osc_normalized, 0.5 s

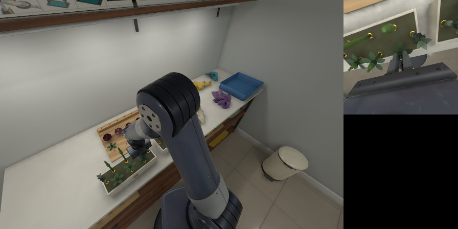R 345 266 120, 0 -1 -100, 58 -82 1, 14. Base. Camera 20 145 774, 69 -8 -72, -11 -99 0

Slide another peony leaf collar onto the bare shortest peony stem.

[-0.001, 0.003, -0.126, 0.011, 0.000, 0.000, 0.49, 0.000, 0.000, 0.000]
